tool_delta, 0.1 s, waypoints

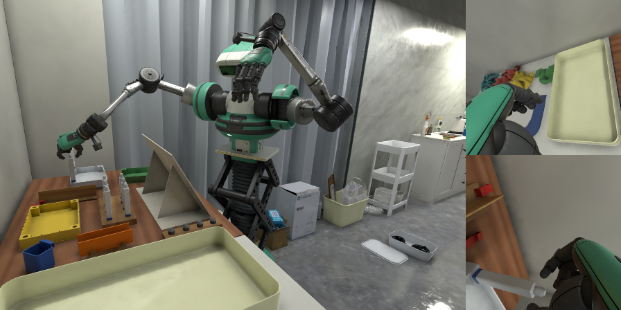R -696 310 1067, -38 74 56, -80 4 -60, 22, tips 15 21 124, 15 73 125, 7 44 74, -10 40 66, -21 39 60. L 38 18 706, -1 100 0, 49 1 87, 96, tips 15 12 123, 21 -106 124, 4 -106 125, -13 -107 122, -28 -104 102. Base. Camera 479, 1 25 97, 100 -4 0

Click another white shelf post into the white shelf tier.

R500500500501500500492t500505500i500496500m500500499r500501500l500500500 L500501500499500500500 B500500500
